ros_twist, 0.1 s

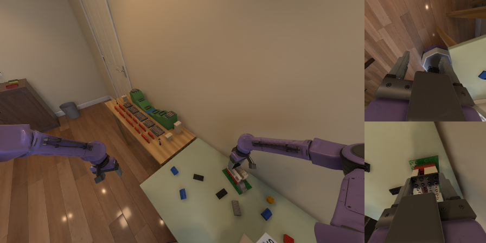R 484 -369 96, 1 -1 -100, 30 -95 1, 63. L 474 324 141, 0 0 -100, 9 -100 0, 73. Base. Camera 134 -9 770, 75 -8 -65, -11 -99 0

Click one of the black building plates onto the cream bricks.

right_twist: {linear: {x: 0.000, y: 0.000, z: 0.000}, angular: {x: 0.00, y: 0.00, z: 0.00}}
right_gripper: {position: 0.078}
left_twist: {linear: {x: 0.000, y: 0.000, z: 0.000}, angular: {x: 0.00, y: 0.00, z: 0.00}}
left_gripper: {position: 0.073}
cmd_vel: {linear: {x: 0.000, y: 0.000}, angular: {z: 0.00}}
